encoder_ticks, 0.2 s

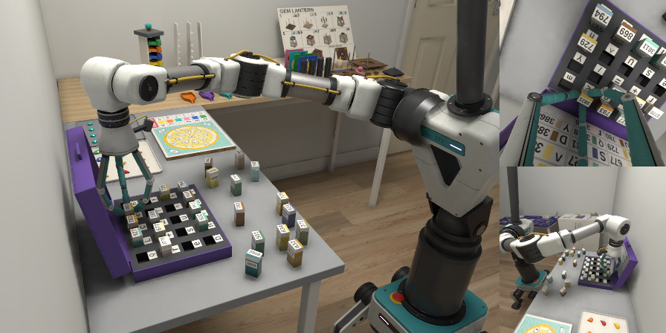R joints 123 30 -90 62 97 -100 -52, 818 -257 54, -1 1 -100, 8 100 1, 21, tips 0 -15 198, 16 9 199, -16 9 199. Torso joints 109. Base. Camera 947 534 594, -42 -76 -49, -88 47 3
3446,2387,1026,2755,3151,908,1452,21,0,-15,198,16,9,199,-16,9,199,109,0,0,2048

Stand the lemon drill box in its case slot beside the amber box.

3446,2387,1026,2755,3151,908,1452,27,0,-19,198,18,10,199,-17,9,199,109,0,0,2048
